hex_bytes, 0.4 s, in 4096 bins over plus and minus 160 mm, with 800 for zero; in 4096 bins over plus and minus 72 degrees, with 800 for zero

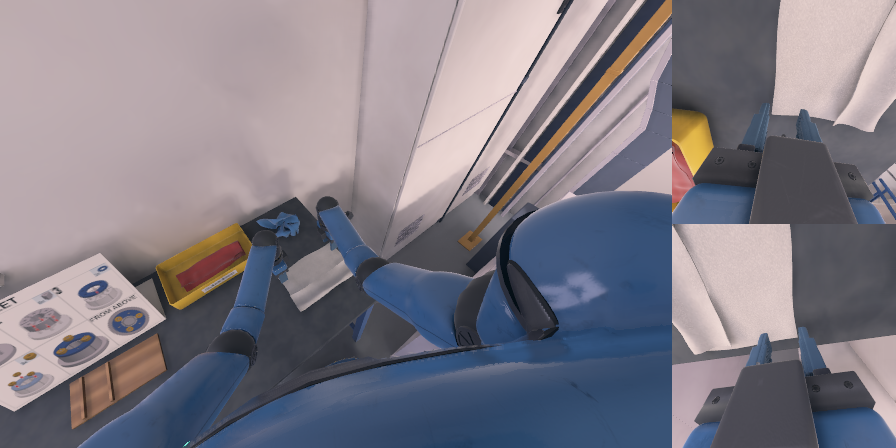R -25 855 518, 2 100 -2, -61 3 79, 41. L -209 855 379, 2 100 -3, 61 -4 -79, 41. Base. Camera 888, 0 81 58, 100 0 0

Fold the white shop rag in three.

7FB80D8BA8008008009187FF7FC8B88127FC800918800800800
